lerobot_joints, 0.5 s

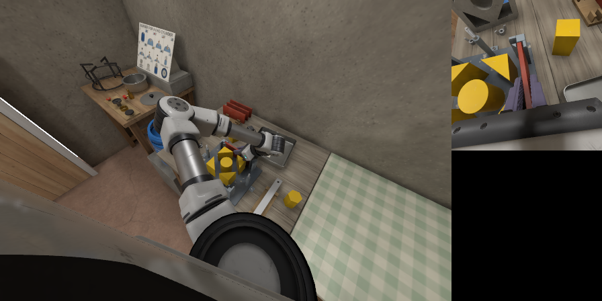R joints -50 100 116 121 123 99 -144, 694 113 854, 25 67 -70, 93 -36 0, 14. Torso joints 651. Base. Camera 242 24 1435, 59 20 -79, 32 -95 0
{"j1.pos": -49.8, "j2.pos": 99.7, "j3.pos": 115.7, "j4.pos": 120.8, "j5.pos": 123.1, "j6.pos": 99.4, "j7.pos": -143.7, "grip.pos": 13, "t1.pos": 650.8, "forward.pos": 0.0, "left.pos": 0.0, "turn_left.pos": 0.0}

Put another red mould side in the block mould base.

{"j1.pos": -52.9, "j2.pos": 106.0, "j3.pos": 107.1, "j4.pos": 123.7, "j5.pos": 115.5, "j6.pos": 102.0, "j7.pos": -139.6, "grip.pos": 13, "t1.pos": 650.7, "forward.pos": -0.1, "left.pos": 0.3, "turn_left.pos": 0.0}
